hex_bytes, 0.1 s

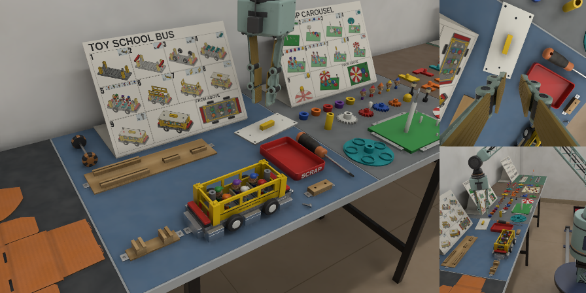R 123 441 951, 3 99 -10, 80 -9 -59, 28. Base. Camera 579, 1 54 84, 100 -2 0

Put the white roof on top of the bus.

8BA7BC86A8388288B2D74800800800
